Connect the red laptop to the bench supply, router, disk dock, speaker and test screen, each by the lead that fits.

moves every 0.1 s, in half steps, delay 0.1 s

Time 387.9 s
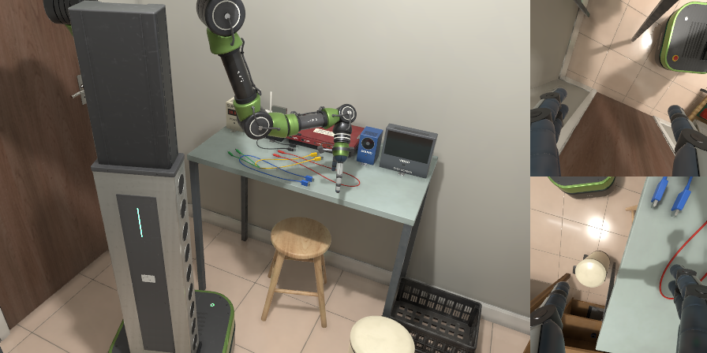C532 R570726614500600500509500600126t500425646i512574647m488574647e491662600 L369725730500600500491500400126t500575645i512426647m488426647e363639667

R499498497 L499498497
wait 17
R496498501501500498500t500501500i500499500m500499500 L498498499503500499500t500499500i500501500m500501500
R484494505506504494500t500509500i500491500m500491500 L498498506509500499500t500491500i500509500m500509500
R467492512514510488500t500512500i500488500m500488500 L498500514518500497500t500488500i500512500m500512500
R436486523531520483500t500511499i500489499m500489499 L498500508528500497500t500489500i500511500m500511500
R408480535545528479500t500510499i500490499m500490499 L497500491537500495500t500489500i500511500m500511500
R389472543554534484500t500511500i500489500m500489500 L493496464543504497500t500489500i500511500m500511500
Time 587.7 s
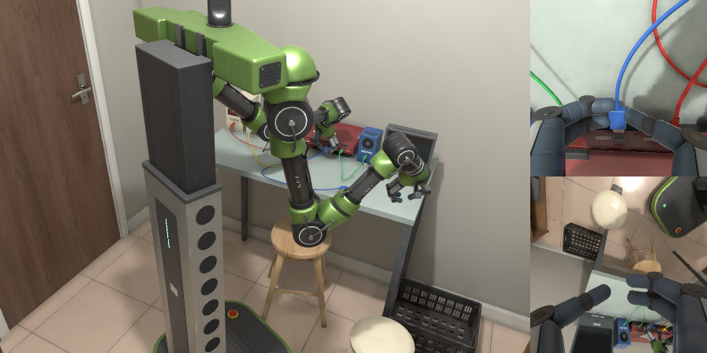C532 R610699544500595531400500498018t500482630i512517631m488517631e534709521 L568741693511599504418507557012t500515628i512488630m488484631e501683637

L504498514
L503498511
L501498509
L501498509t500494497
L503498509t500493497i500505498m500508496
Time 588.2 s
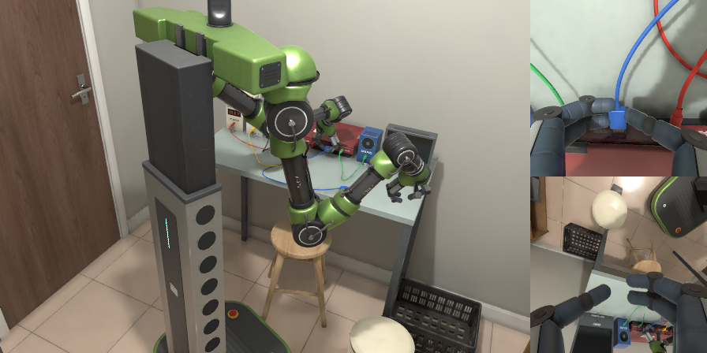C532 R610699544500595531400500498018t500482630i512517631m488517631e534709521 L569741695511599504418507557012t500515628i512488630m488484631e503680639

Lt500492496i500506498m500509496
L501496509i500506497
hold
hold
Lt500487492i500510495m500513493
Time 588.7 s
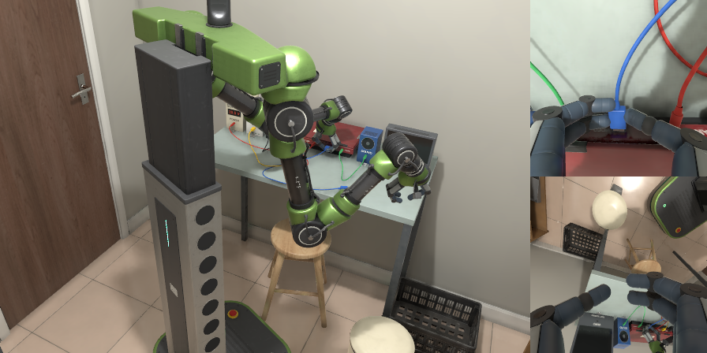C532 R610699544500595531400500498018t500482630i512517631m488517631e534709521 L569741696511599504418507557011t500515628i512488630m488484631e504679640

Lt500482487i500514492m500517490
L503498511t500482487
L507498517i500514492m500517490
L510496522
L511496525
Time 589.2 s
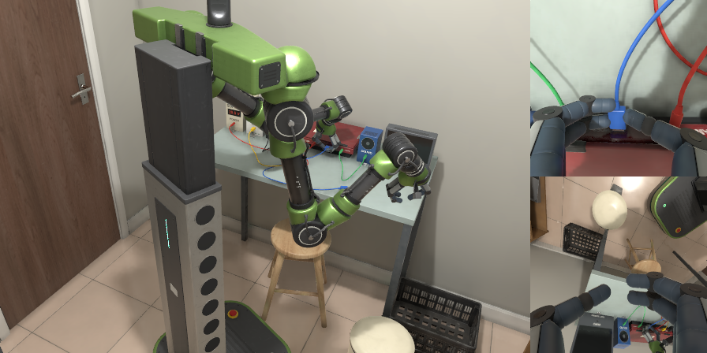C532 R610699544500595531400500498018t500482630i512517631m488517631e534709521 L569741696511599504418507557010t500514627i512488629m488484631e504678640

L511496525
L507496517
L503496509
L499496502
L497496497
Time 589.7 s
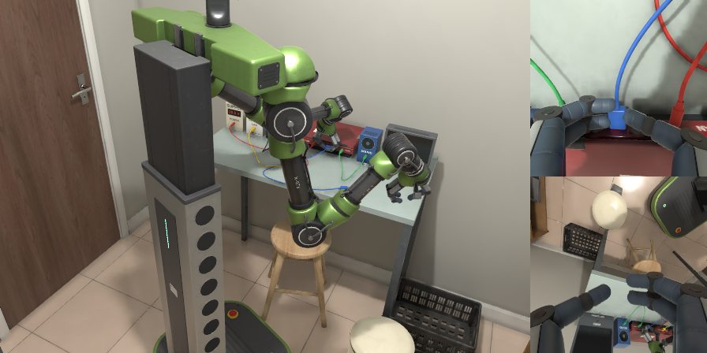C532 R610699544500595531400500498018t500482630i512517631m488517631e534709521 L570741697511599504418507557010t500513627i512488629m488485631e505676641

L496496494
hold
hold
Lt500484489i500513493m500516491
Lt500487492i500510495m500513493
